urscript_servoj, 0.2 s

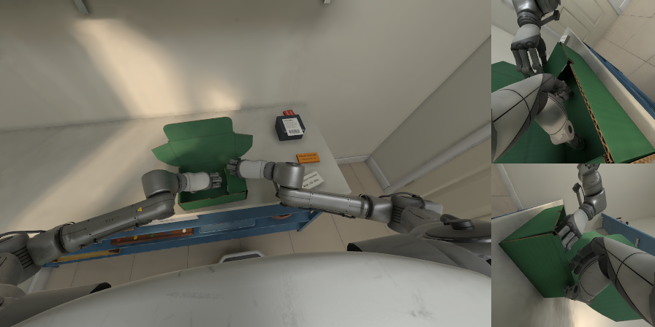R joints 18 45 -63 119 -3 -19 -4, 503 -34 881, 68 28 -67, -6 94 33, 30, tips 14 24 133, 24 69 134, 6 72 134, -11 72 131. L joints 23 51 -65 125 27 -42 -11, 468 111 817, 36 -1 -93, -10 99 -5, 91, tips 10 3 133, 23 -105 135, 7 -104 135, -11 -105 131. Torso joints 792. Base. Head -8 56. Camera 124 -10 1479, 55 -8 -83, -14 -99 0
servoj([0.3105, 0.7778, -1.1034, 2.0804, -0.0540, -0.3257, -0.0738]) # right
rq_move(181) # right
set_thumb([0.014, 0.024, 0.133]) # right
set_index([0.024, 0.069, 0.134]) # right
set_middle([0.006, 0.072, 0.134]) # right
set_ring([-0.011, 0.072, 0.131]) # right
servoj([0.3940, 0.8939, -1.1353, 2.1845, 0.4645, -0.7304, -0.1985]) # left
rq_move(32) # left
set_thumb([0.010, 0.003, 0.133]) # left
set_index([0.023, -0.105, 0.135]) # left
set_middle([0.007, -0.104, 0.135]) # left
set_ring([-0.011, -0.105, 0.131]) # left
set_torso([0.792])
set_base([0.000, 0.000, 0.0000])
set_head([-0.1397, 0.9790])

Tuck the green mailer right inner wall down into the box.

servoj([0.2860, 0.7840, -1.0660, 2.0522, 0.0052, -0.1976, -0.0380]) # right
rq_move(191) # right
set_thumb([0.013, 0.024, 0.133]) # right
set_index([0.025, 0.067, 0.135]) # right
set_middle([0.006, 0.067, 0.134]) # right
set_ring([-0.011, 0.069, 0.131]) # right
servoj([0.3933, 0.8919, -1.1382, 2.1760, 0.4670, -0.7270, -0.2013]) # left
rq_move(35) # left
set_thumb([0.010, 0.002, 0.134]) # left
set_index([0.024, -0.104, 0.135]) # left
set_ring([-0.011, -0.106, 0.131]) # left
set_base([0.000, 0.000, -0.0002])
set_head([-0.1398, 0.9762])
